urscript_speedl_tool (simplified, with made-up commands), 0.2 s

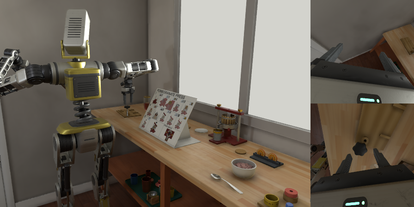R -217 423 1940, -3 100 3, 58 -1 81, 65. L -892 172 1728, 3 64 76, 100 0 -4, 110. Base. Camera 551, 0 22 98, 100 0 0

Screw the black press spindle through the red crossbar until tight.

right: speedl(in_tool([0.014, -0.038, 0.054, 0.04, -0.15, -0.46]), a=5)
right: rq_move(105)
left: speedl(in_tool([0.000, 0.000, 0.000, 0.00, 0.00, 0.00]), a=5)
left: rq_move(0)
set_base([0.000, 0.000, 0.00])
